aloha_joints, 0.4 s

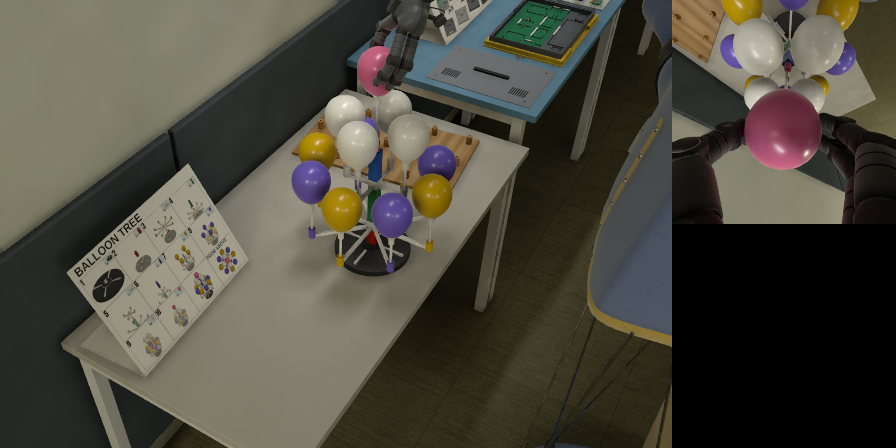R joints 118 58 -102 128 -70 1 38, 697 -237 1287, 38 23 -89, -56 83 -2, 86, tips 0 -57 176, 15 51 178, -15 51 178. Torso joints 844. Base. Camera 218 1142 2138, 29 -69 -67, -92 -39 -1
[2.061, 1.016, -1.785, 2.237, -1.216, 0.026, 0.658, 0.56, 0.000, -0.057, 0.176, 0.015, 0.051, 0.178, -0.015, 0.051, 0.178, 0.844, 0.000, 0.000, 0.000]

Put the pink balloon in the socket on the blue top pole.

[2.052, 1.021, -1.794, 2.244, -1.203, 0.006, 0.657, 0.47, 0.000, -0.044, 0.176, 0.015, 0.040, 0.177, -0.015, 0.041, 0.177, 0.844, 0.000, 0.000, 0.000]
